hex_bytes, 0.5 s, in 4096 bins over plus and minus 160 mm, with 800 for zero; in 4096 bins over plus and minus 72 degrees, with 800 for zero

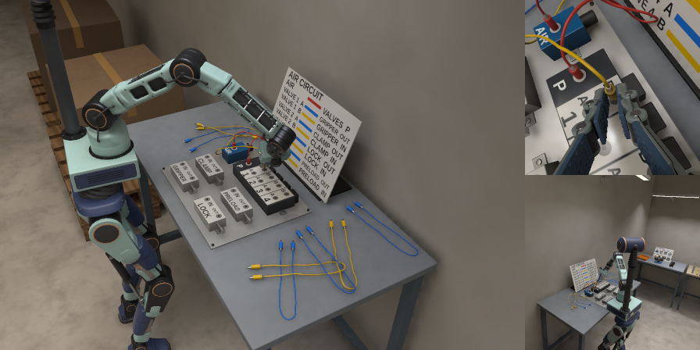R 21 1073 1471, -17 77 61, 97 3 23, 13. Base. Camera 1161, 0 61 79, 100 -1 0

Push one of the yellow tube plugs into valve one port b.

783805889800800800F36800800800
